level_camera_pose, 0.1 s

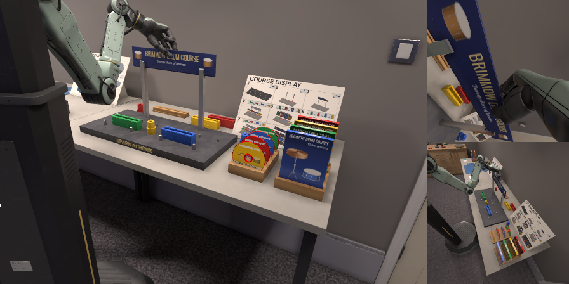R -178 143 1220, 64 72 -26, 46 -9 88, 0, tips 19 44 148, 31 62 150, 7 64 149, -14 52 68. Base. Camera 485, 2 41 91, 100 -4 0
R455536555564572474546491588000t500500500i500500500m500500500r500500500 B500500500

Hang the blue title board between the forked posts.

R455538555564573475546490588000t504521492i497486494m500491496
